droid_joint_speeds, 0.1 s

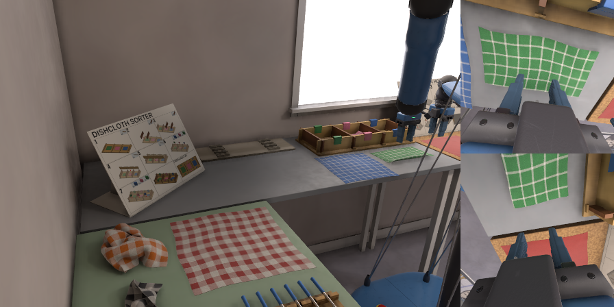R joints 15 -7 109 0 -103 -105, 382 -298 96, 0 0 -100, 100 0 0, 40. L joints -47 19 75 0 -93 48, 398 -133 78, 0 0 -100, 0 -100 0, 46. Torso joints 787. Base. Camera -765 1124 629, 87 -32 -38, -34 -94 0

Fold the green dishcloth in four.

[0.00, 0.00, 0.00, 0.00, 0.00, 0.00, 0.57, -0.01, 0.09, -0.42, -0.04, 0.30, 0.01, 0.51, 0.000, 0.000, 0.000, 0.00]
